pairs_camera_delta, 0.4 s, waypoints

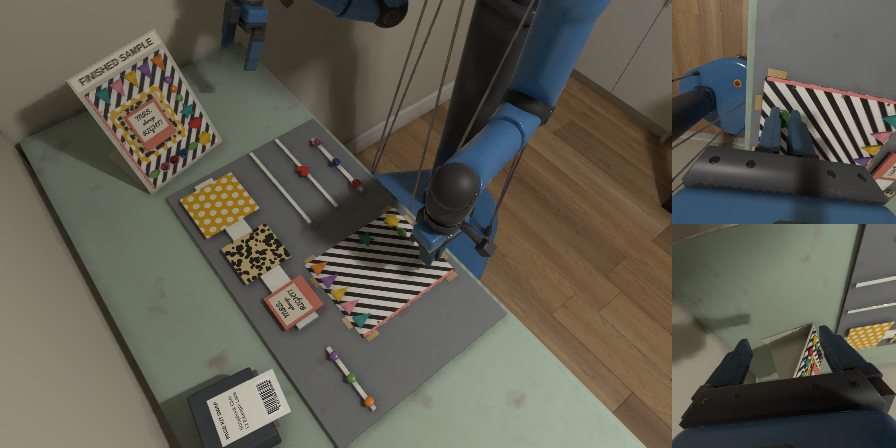R -222 -391 1125, -30 69 66, 59 68 -43, 94. L 184 59 959, -1 53 85, -80 51 -32, 15. Base. Camera 1692, 0 -54 -84

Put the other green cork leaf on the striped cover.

R: position x=+0 y=+0 z=+0 | L: position x=+22 y=+21 z=-2 rotation rx=-0.4 ry=+0.3 rz=-0.2 grip=-5 | base forward=+0 left=+0 turn_left=+0.0
